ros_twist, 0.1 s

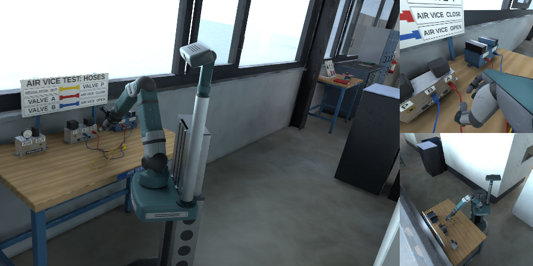R 289 -550 84, 61 -14 -78, -45 -87 -20, 15, tips 17 26 106, 17 68 107, 6 44 75. Base. Camera 319 1305 861, -30 -88 -36, -95 27 15

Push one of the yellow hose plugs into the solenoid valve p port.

twist: {linear: {x: -0.047, y: 0.022, z: 0.015}, angular: {x: -0.22, y: 0.44, z: 0.49}}
gripper: {position: 0.015}
thumb: {thumb_x: 0.000, thumb_y: 0.000, thumb_z: 0.000}
index: {index_x: 0.000, index_y: 0.000, index_z: 0.000}
middle: {middle_x: 0.000, middle_y: 0.000, middle_z: 0.000}
cmd_vel: {linear: {x: 0.000, y: 0.000}, angular: {z: 0.00}}
